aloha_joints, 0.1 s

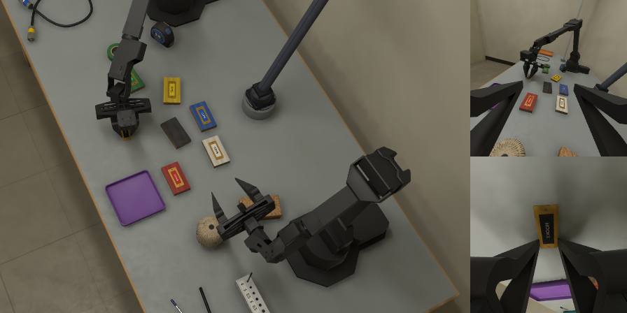R joints 46 31 89 14 43 -38, 399 -66 15, 9 33 -94, -97 25 -1, 23. L joints -3 -16 146 83 84 61, 277 282 209, 6 -98 -17, -98 -9 17, 66. Camera 692 787 1603, -30 -36 -88, -88 46 11
[-0.060, -0.284, 2.543, 1.444, 1.464, 1.057, 1.00, 0.810, 0.535, 1.558, 0.239, 0.750, -0.664, 0.35]

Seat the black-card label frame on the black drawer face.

[-0.060, -0.284, 2.543, 1.444, 1.464, 1.057, 1.00, 0.761, 0.566, 1.502, 0.241, 0.782, -0.677, 0.32]
